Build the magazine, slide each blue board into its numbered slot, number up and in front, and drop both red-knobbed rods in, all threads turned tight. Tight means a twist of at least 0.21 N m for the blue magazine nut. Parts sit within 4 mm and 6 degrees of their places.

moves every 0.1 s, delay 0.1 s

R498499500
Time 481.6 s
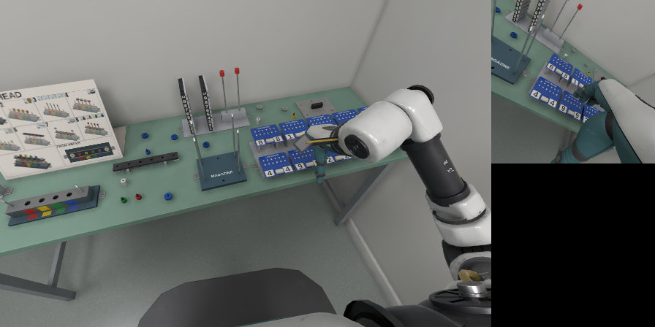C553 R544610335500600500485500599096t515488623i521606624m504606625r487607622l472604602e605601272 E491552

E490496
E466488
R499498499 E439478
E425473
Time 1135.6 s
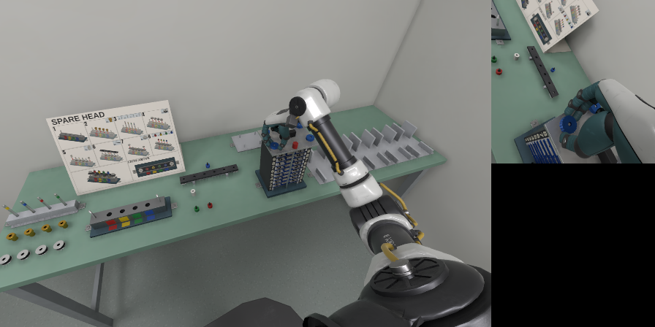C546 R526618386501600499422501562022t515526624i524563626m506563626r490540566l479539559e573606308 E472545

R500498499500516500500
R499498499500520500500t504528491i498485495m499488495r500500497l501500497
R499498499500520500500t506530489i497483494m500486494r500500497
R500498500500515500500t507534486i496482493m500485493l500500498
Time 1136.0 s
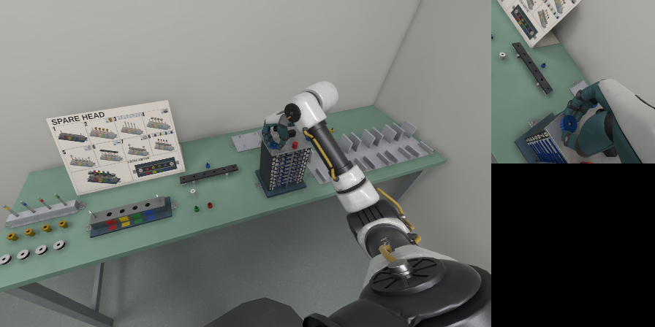C545 R526618386500600499437501578019t513528624i525561625m506563625r490540562l479539556e571610306 E472545

R500498500500509499500t508537483i495482492m500482491r500500497l500500498
Rt509537483l500500498
Rt510537483i496481492r500501497l500501498
Rl500501498
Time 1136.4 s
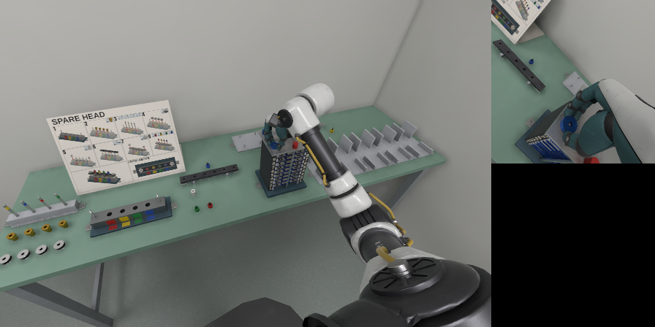C546 R526618386501600499446501584019t512528624i523561625m509563625r490540559l479539553e569611306 E472545

hold
R499498498500503500500t510538483r499501499l500501499
R499498498500508500500
R499498498500513500500
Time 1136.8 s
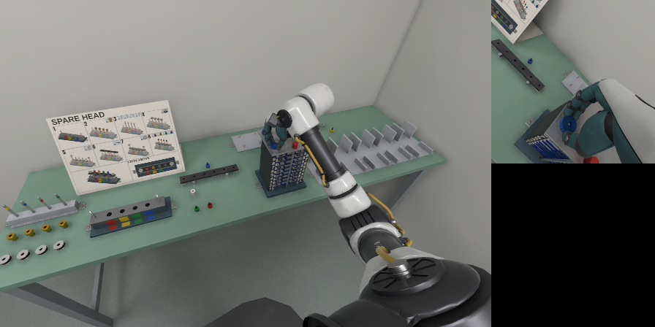C546 R526618386500600499450501586019t512528624i525561625m509563625r490541557l478541551e568612305 E472545

R499498499500515500500t512538483m496482491r500501499l500501499
R499498499500512500500
hold
Rt515537483m500484493r500501499
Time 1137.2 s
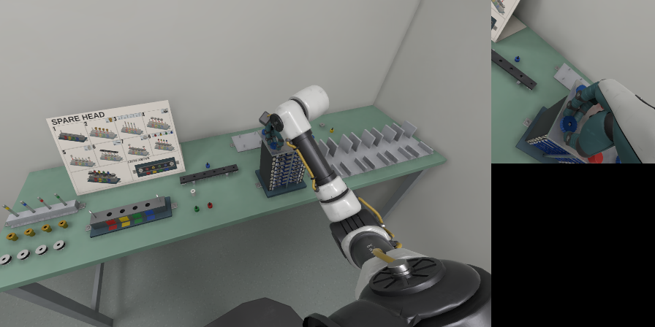C546 R526618386500600499463501593017t510529624i525561625m505561624r490542556l478542551e564614305 E472545

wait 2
Rt516538483i495480492
Rt513529489i496485494m499488495
Rt504510498i498495499m500496499
Rt500499500i500501500m500501500
Rt500497500i500503500m501503500
R499498499500501500500t500496499i500505499m500505499
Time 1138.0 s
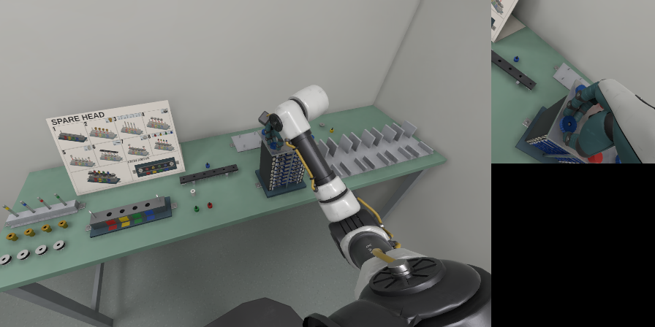C546 R526618386500600499463501593021t510527624i525562626m506563625r490543555l478542550e563614305 E472545

Rt503491500i500512500m500512500r500498504l500499504
Rt505492500i499510500m500510500r500499503l500499503
Rt504496500i499506500m500506500r500498507l501498506
Rt502500501r500499504l500499502
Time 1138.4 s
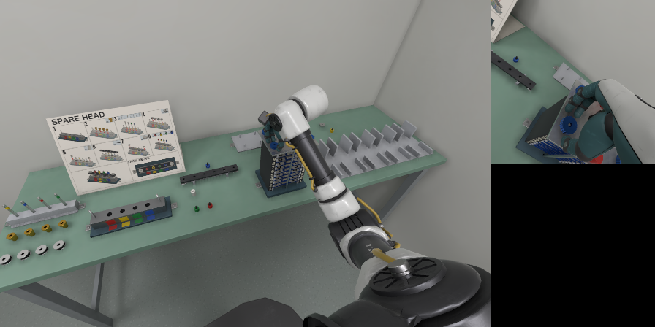C546 R526618387500600499464501593040t513518624i525573625m506574625r490541559l478541553e563614305 E472545

Ri499500500m500499500l501498503
R500498498t501502500r500500502l501499503
R500492498t501501500r500500502l501500504
R499486499r500500502l500500502
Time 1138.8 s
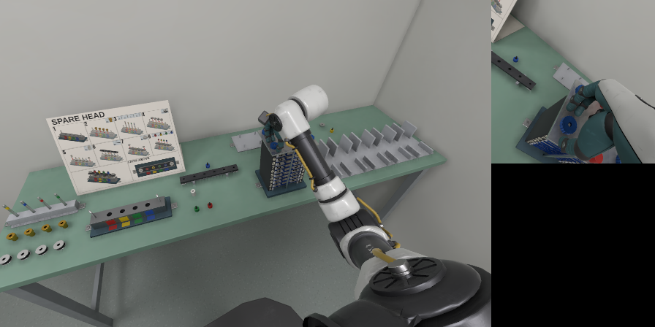C546 R526618386500600499464501593038t515520624i524573625m506573625r490540563l479539558e563614305 E472545

R499478499r500500502l500500501
R499475500500498500500r500500502
R498476504500493500500
R496481509501486500500
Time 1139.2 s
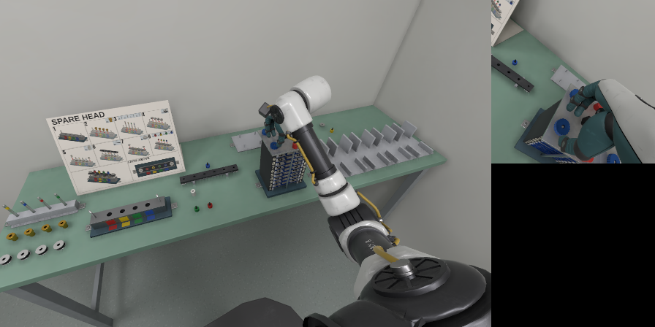C546 R526610387500600499462501593038t515520624i524573625m506573625r490540566l479539559e563610309 E472545

R494488513500482500500
R494492515500480500500
R494494515500479500500
R494496514501479500500
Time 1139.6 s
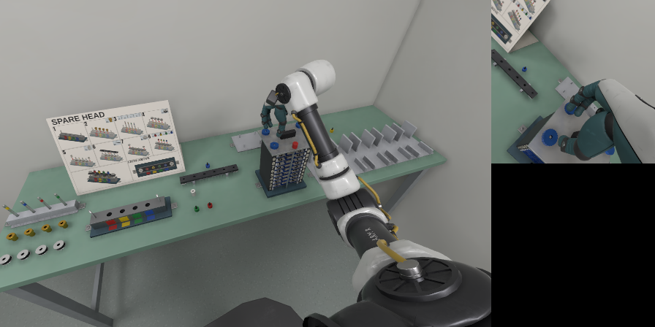C546 R524606392500600499441501581038t515520624i524573625m506573625r490540566l479539559e561604315 E472545

R494498513501479500500
R495500512501479500500
R496501512501480500500
R496502511501479500500
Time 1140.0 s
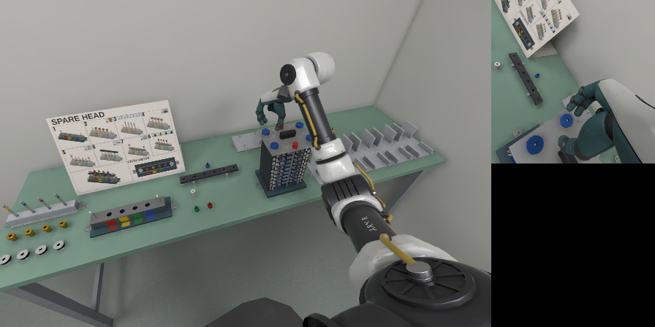C546 R523606398501600499420501560038t515520624i524573625m506573625r490540566l479539559e557599321 E472545

R495503510500479500500
R496505509500479500500
R497507507500480500500
R497510505501481500500
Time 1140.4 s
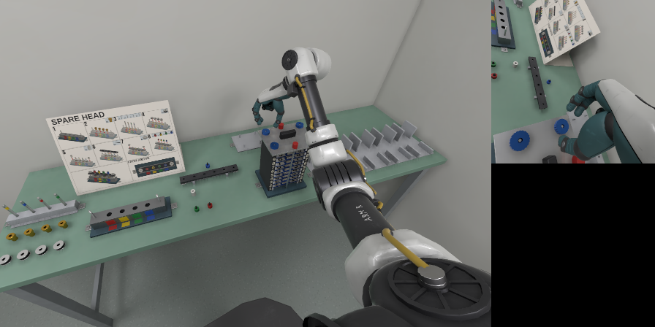C546 R521609403501600499406501535038t515520624i524573625m506573625r490540566l479539559e550592326 E472545

R498513502501488500500
R499516500501494500500
R500517498
R500513498
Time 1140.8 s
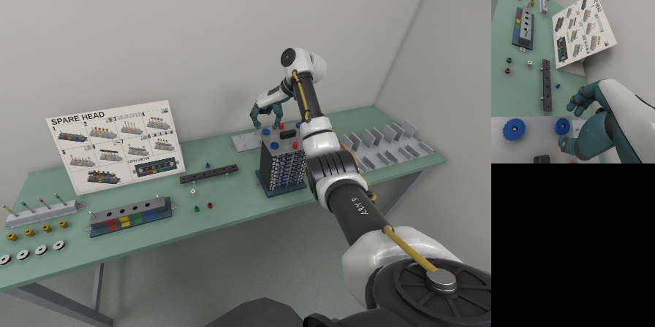C546 R521615404501600500402501520038t515520624i524573625m506573625r490540566l479539559e548591326 E472545

R499507498
hold
hold
hold
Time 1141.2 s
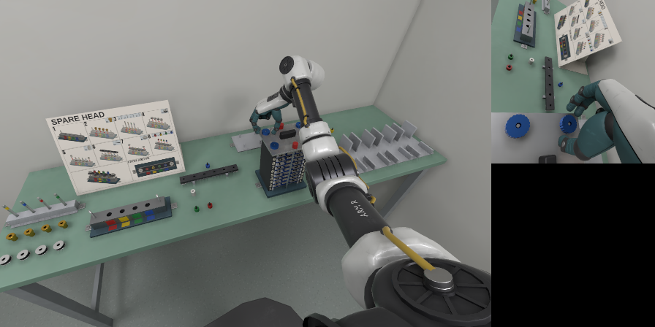C546 R520618404501600500402501520038t515520624i524573625m506573625r490540566l479539559e548592326 E472545

hold
hold
R500498498
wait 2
Rt500505500i500495500m500496501
R500498498500501500500
Rt500505500i500495500m500496500
R500498498500501500500t500505500i500495500m500494500
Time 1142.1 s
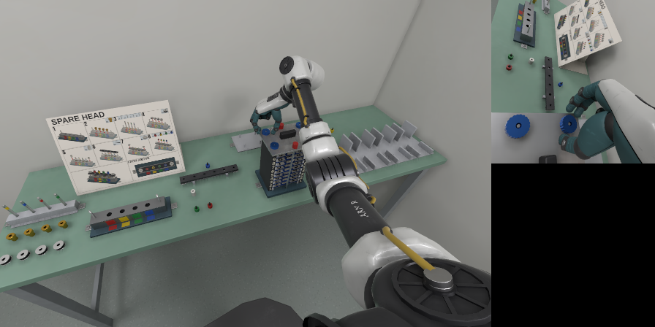C546 R521618404501600500402501521031t515524624i524569625m506570626r490540566l479539559e549592326 E472545

R499498498500501500500t500504500i500495500
Rt500504500i500495500m500495500
R499498498500501500500t500499500i500495500m500494500
R499498498500502500500t500507498i499497499m500497498
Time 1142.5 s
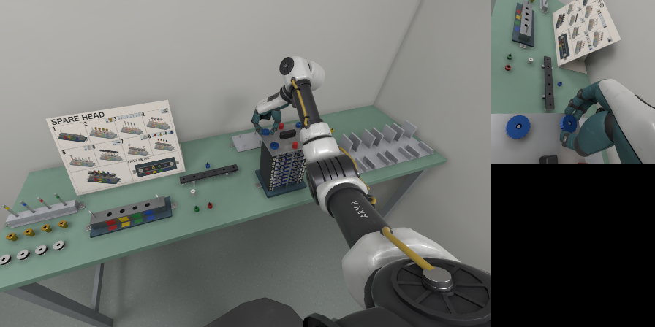C546 R521618404501600500402501522023t515527625i524565626m506565626r490540566l479539559e549592326 E472545

R500498498500506500500t502521493i498491497m500491496r500500498l500501498
R501498498500510500500t504535486i498485494m500486493r500500497l501500497
R500497498500516500500t505538483i498483493m499483492
R499497498500520500500i497482493r500500497l501501497
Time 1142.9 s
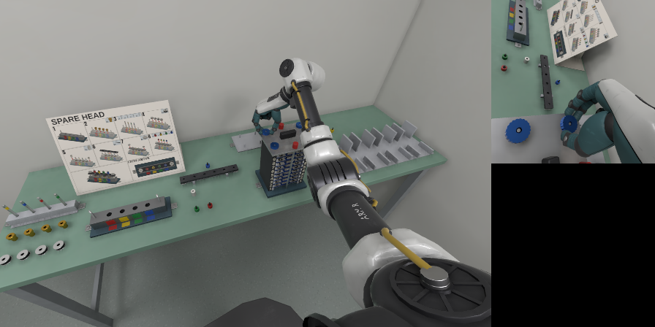C546 R521618404500600500405501531019t514529624i524563625m507564625r490540564l479539557e551595323 E472545

R499497498500520500500t506536484m499482491r500500497l501501498
R499497498501515500500t508535484m500483492l500500498
R499497499501509500500t510535484r500500497l500500498
hold
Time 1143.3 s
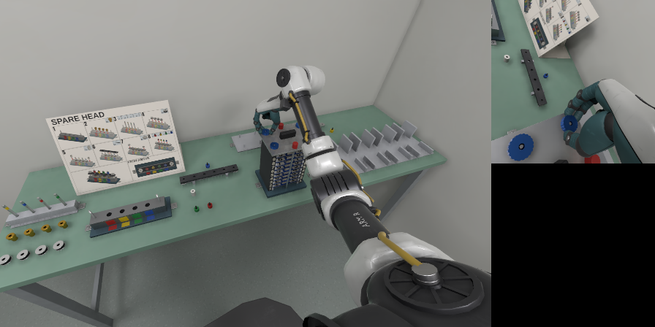C546 R520618404500600500415500553018t511530623i524563625m506563625r490540561l479540555e552600320 E472545

hold
R499497499500500500500t511536484r500501498l500501498
hold
R499497499500502500500
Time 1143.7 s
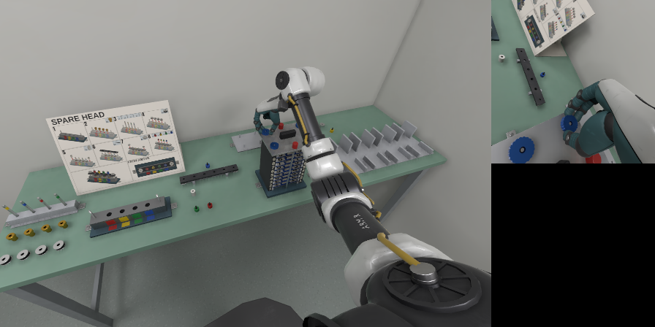C546 R520618404500600500416500554018t512530624i524563625m505563625r491541558l479540552e552600320 E472545

R499497498500506500500i497482493r499501499l500501499
R499498498500510500500
R499498498500514500500
R499497498500516500500t511536483r500501499
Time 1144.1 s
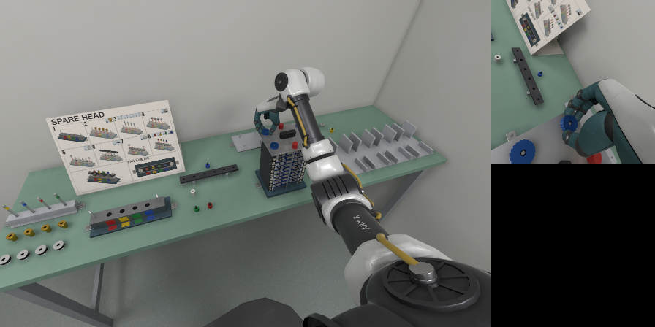C546 R520618404500600500421500561018t512530624i524563625m505563625r490542557l478542551e552602319 E472545

R499497498500514500500
R499497498500509500500
hold
hold
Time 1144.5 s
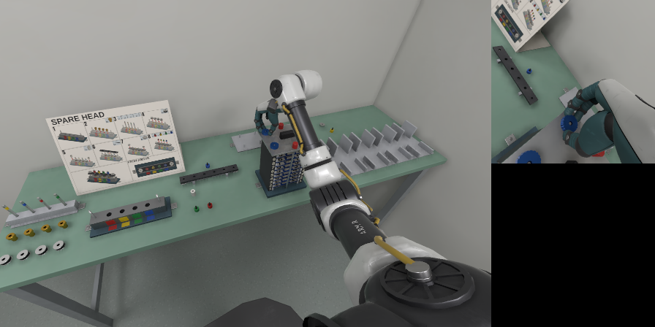C546 R520618404500600500432500573018t512530624i524563625m505563625r490542556l478542551e552604317 E472545

hold
R499497499500504500500t513536484r500501499
R499497499500509500500
R499497498501513499500
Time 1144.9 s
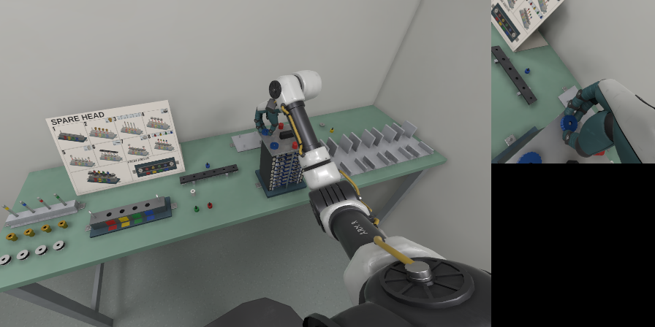C546 R520618404500600499435500576018t513530624i524563625m505563625r490543556l478542551e551605317 E472545

R499498498501516499500
R499498498500515500500
R499497498500512500500
R499497498500507500500
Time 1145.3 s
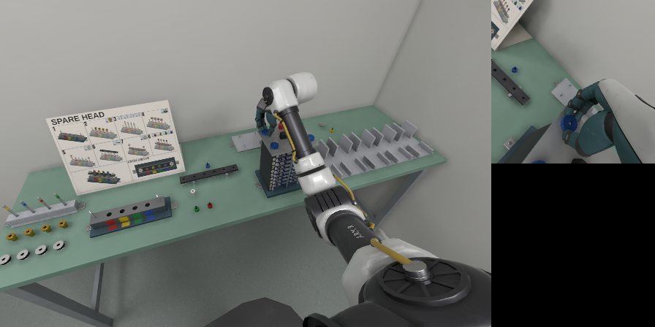C546 R520618404500600500450500587018t512530624i525563625m505563625r490543556l478542551e549607315 E472545

Rt513536483i496481492
hold
R501498499t503533484m500481491
Rt492515493i498488495m501484492
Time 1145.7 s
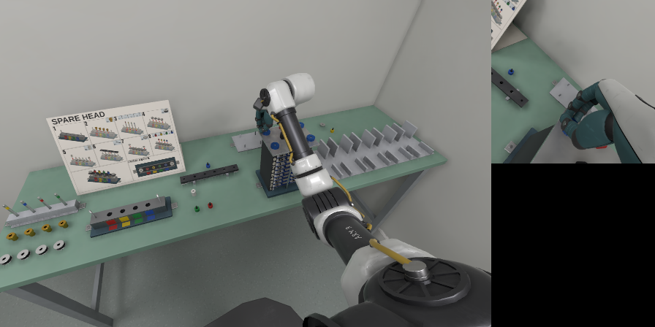C546 R520618404500600500452500588000t528552615i522558623m505560624r490543556l478542551e549608315 E472545

R504498496500499500500t493507497i499490496m500489494r500500501
R504498495500498499500t493493504i500499500m501498498r500500503l501498502
R503498496500496499500t490476508i501509502m500508501r500498507l501498505
R503498496500495499500t489470509i501512502m501511502r500497508l501498508
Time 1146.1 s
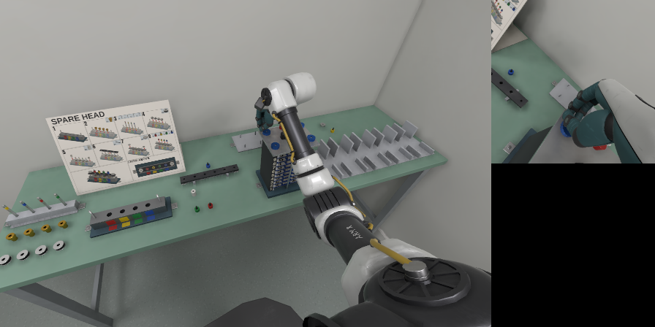C546 R520618404499600501450499587000t527552616i523561624m506562624r490542559l479540553e550607315 E472545

R503499497500490499500t487465509i501510501m501510501r500498506l500499506
R502503498499481499500t489469505r500499503
R501506500499470499500t491473502m500502500r500500502
R500500501500458500500t499497500l500500501
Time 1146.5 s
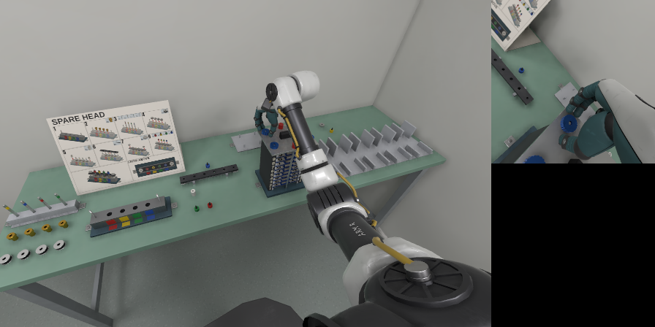C545 R520618404500600500430500572041t512515625i524571625m507572625r490540565l479539559e552604318 E472545

R499498499500456500500t502507500m500499500
R499496498500461501500t504510500
R498497497500474501500t502506500
R499497497
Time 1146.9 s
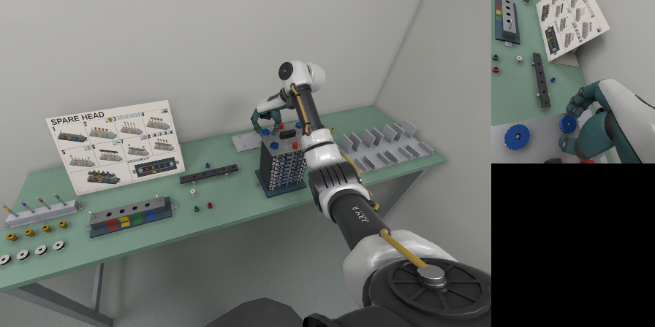C546 R520618404499600499404500528034t515521625i524571625m507571625r490540566l478539560e550593325 E472545

hold
hold
hold
Rt500505500i500495500m500495500
hold
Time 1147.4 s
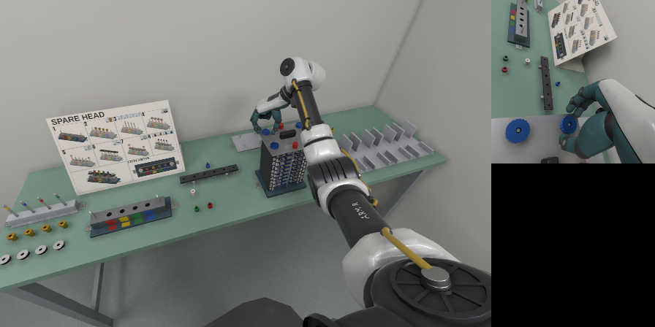C546 R520618404499600500403500526033t515522625i524571625m507571625r490540566l478539560e549593325 E472545

R500498499500501499500t500505500i500495500m500495500
Rt500501500i500495500m500495500
R500498498i500495500m500495500
R500499498501501500500i500499500m500497500
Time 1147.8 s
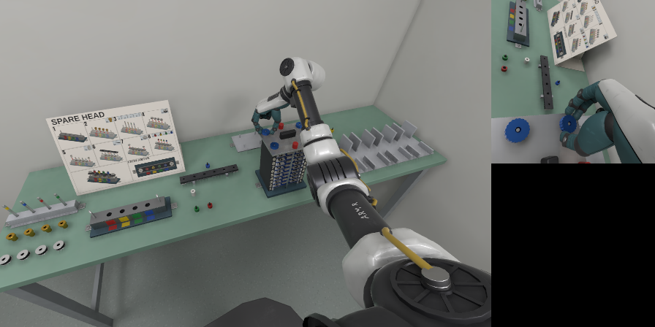C546 R520618404500600499404500527024t515526625i524565626m507565626r490540566l478539560e549593325 E472545

Rt501516496i499494498m499495497r500500499l500500499
R501499498500502500500t503530489i498488495m499489494r500500497l501500497
R501498498500506500500t505539483i497482493m499484492
R500498498500511500500r500500497
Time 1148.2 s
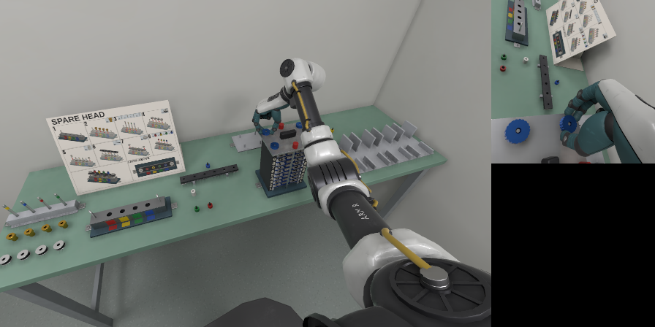C546 R521618404500600500404500529020t515529624i524564625m506564625r490540564l479539558e550594324 E472545

R499498498500516500500i497481493m499483492r500500497l501501497
R499498499500520500500t505535484
R500498499500519500500r500500497
R499498499500515500500t508535484m501483492r500500497l500500498
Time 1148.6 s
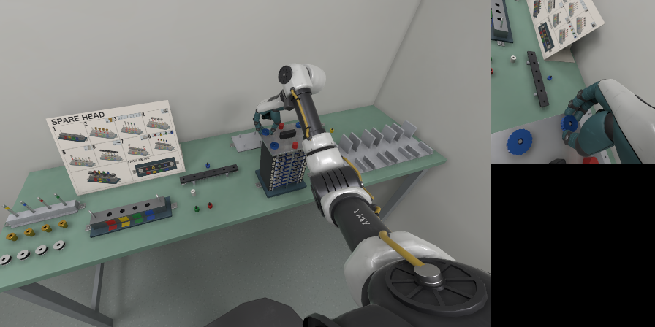C546 R521618404500600500413500550018t512530624i524563625m504563625r490540561l479540555e553600321 E472545

R499498499500509500500
Rt511535484r500501497l500500498
hold
hold
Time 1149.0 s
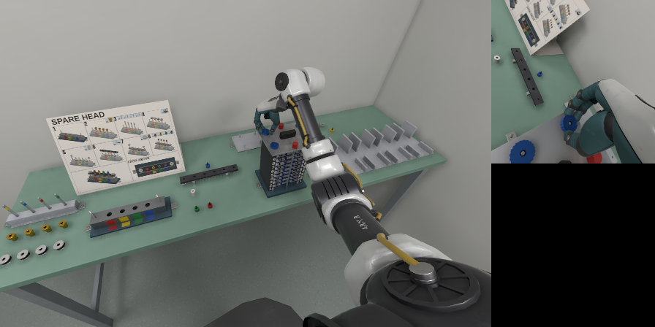C546 R521618404500600499419500559018t510530624i524563625m506563625r491541558l479540553e553601320 E472545

R500498498500505499500r499501499l500501499
R500498499500510499500
R500498499500513500500t512535484r499501499
R500498499501513500500
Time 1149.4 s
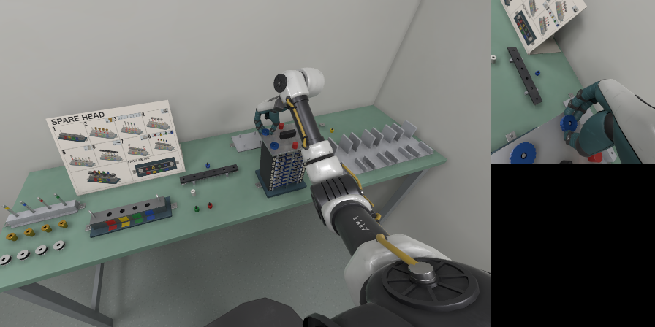C546 R521618404500600499424501565018t510530624i524563625m507563625r490542557l479541551e553602319 E472545

R499498498501509500500t514535484i497481492r500502499l500501499
hold
hold
hold
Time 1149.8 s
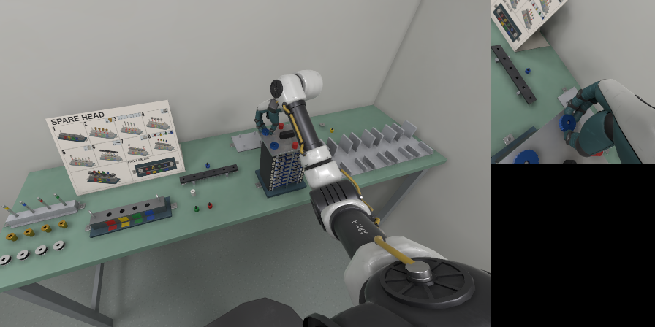C546 R521618404500600500431500572017t511531623i525564625m507562624r490543556l478542551e552604317 E472545

Rt511527490i497484495m499489495
Rt504510498i499495499m500496499
Rt500499500i500501500m500501500
Rt500497500i500503500m500503500
Rt501496500i500505500m500505500
Rt504490500i500511500m500511500r500498504l500498504
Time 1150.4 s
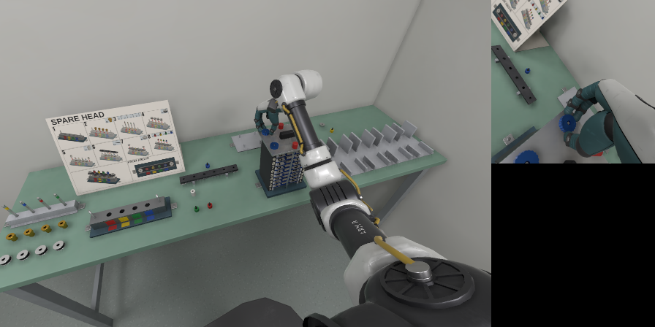C546 R521618404500600500431500572023t510527624i525566625m506564625r490543556l478542551e552604317 E472545

Rt505490500i499507500m500511500l500499503
Rt504494500m500506500r500498507l501498506
Rt502499500m500501500l501499503
Rt501502500i499499500r500500502l500500502
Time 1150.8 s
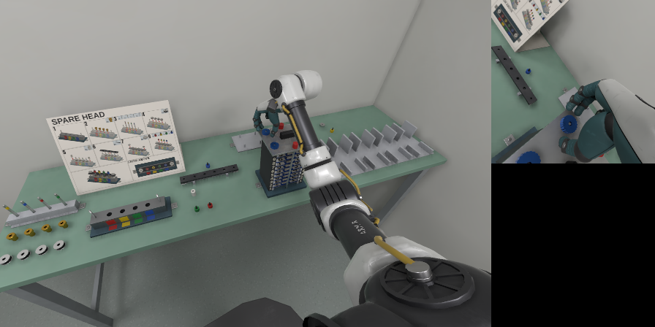C546 R521618404500600500431500572041t515518624i524574625m506575625r490541561l478540555e552604318 E472545

R500497498r500500502l500500502
R500492498r500500502l501499502
R500486498l501499503
R500479499r500500502
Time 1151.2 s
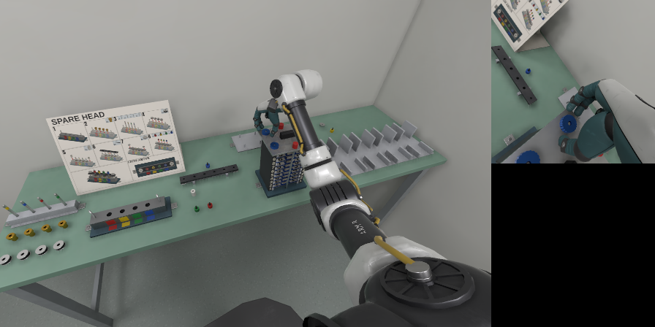C546 R521617404500600500431500572038t515520624i524573625m506574625r490541564l479539558e552603318 E472545

R501474498500499500500
R507474497500494500500r500499501
R515477495500489500500
R529482492500485500500
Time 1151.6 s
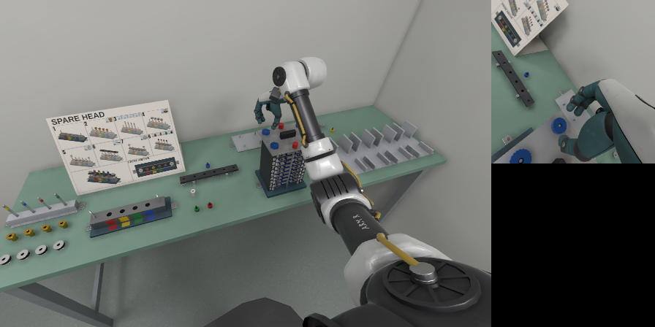C546 R523608404500600500427500569038t515520624i524573625m506574625r490540566l479539559e555598321 E472545

R540485490500482500500
R548490489500480500500
R550495488500480500500
R548503488499481500500
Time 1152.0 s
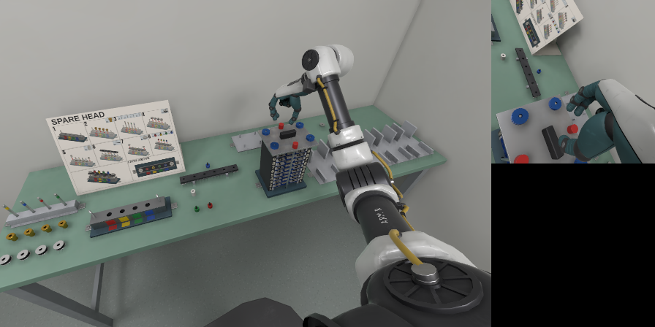C546 R539604400500600500413500549038t515520624i524573625m506574625r490540566l479539559e571590320 E472545

R544509489499481500500
R535516490500483500500
R525520492500486500500
R514522495500491500500
